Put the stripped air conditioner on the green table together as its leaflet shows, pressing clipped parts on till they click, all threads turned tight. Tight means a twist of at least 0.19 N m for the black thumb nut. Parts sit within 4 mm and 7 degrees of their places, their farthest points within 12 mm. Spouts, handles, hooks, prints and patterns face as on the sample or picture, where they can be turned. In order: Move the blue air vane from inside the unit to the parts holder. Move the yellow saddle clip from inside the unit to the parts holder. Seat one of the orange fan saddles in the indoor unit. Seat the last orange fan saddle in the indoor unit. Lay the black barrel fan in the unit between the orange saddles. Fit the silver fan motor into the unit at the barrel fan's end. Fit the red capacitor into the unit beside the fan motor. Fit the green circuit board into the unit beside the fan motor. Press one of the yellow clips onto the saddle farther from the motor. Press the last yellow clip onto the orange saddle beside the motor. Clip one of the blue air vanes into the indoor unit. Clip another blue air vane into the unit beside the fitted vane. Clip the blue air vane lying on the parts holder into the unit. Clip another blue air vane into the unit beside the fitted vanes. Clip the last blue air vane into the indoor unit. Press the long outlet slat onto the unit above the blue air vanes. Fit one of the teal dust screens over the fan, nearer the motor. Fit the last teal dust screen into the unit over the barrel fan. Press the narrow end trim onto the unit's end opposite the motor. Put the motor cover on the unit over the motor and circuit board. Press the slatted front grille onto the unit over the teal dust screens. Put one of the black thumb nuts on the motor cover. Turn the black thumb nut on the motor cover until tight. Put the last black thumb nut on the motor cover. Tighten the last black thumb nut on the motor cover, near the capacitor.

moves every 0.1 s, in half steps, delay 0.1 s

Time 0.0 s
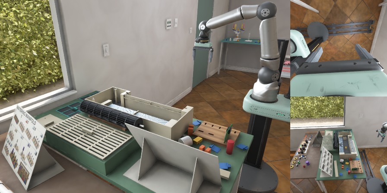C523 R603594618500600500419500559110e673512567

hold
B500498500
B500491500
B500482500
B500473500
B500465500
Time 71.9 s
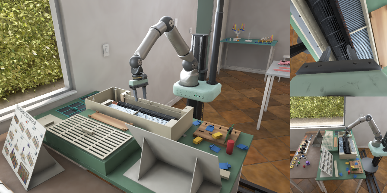C523 R498635543510599486417500444053e540528611

R584500435500510500500
R582500437500508500500
R582500437500508500500
R584500439500510500500
R584500437498510500500
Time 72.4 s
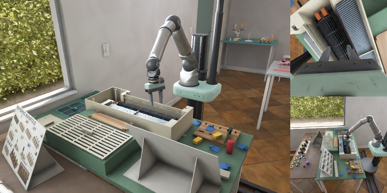C523 R521634526508599486412500452053e550527601

R584498437498510500500
R582500437500510500500
R584500437500510500500
R584500437500510498500
R582502439500510498500
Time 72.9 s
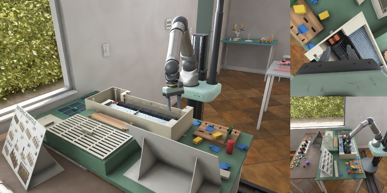C523 R545634508507599485408500461053e559530591

R582504437498510500500
R584508437498510500500
R582512437500510500500
R582518439500510500500
R582522439498510500500
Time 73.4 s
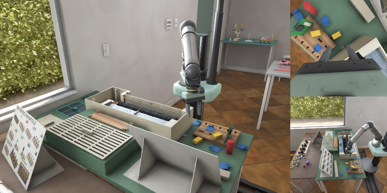C523 R568637490505599484405500470053e570537578

R580524439498510500500
R582526439498510500500
R582526441498510500500
R578526441500508500500
R574524443500508500500
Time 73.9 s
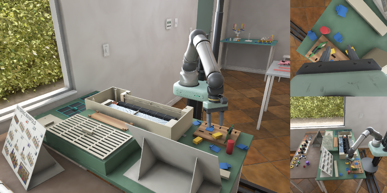C523 R591643473504598483402500480053e583551564

R560520454498508500500
R543514470498506500500
R525508483
R510504492
R502500498
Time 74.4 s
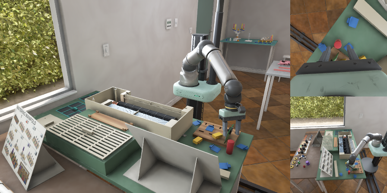C523 R604648464503598483401500485053e590561559

hold
hold
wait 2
R500508500
R502518498
R502534498
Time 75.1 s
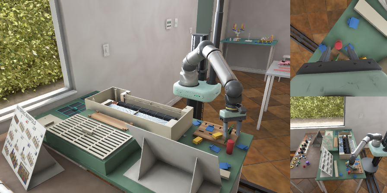C523 R604650463503598482401500485053e590562558

R502546500
R502548500
R500544500
R500532500
R500520500
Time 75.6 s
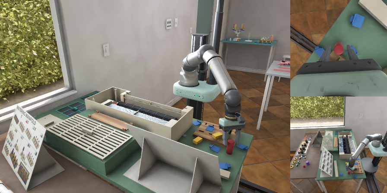C523 R604661463503598482401500485053e591567555

R500508500
R500502500
R500500500500500500460
R500500500500500500460
R500500500500500500460
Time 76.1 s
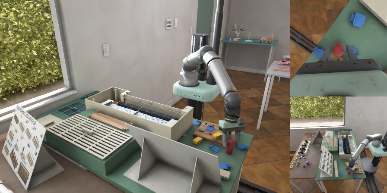C523 R604662463503598482401500485030e591568555

R500500500500500500490
R500500500500500500490
R500500500500500500490
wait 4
R500486500
R498470502
R486450507
R471436517
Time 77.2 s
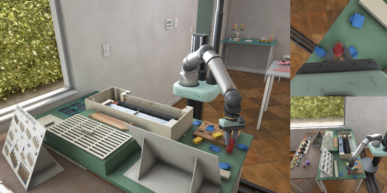C523 R604658464503598482401500485030e590563557

R451432530
R432438542
R424442543
R424440545
R424440545
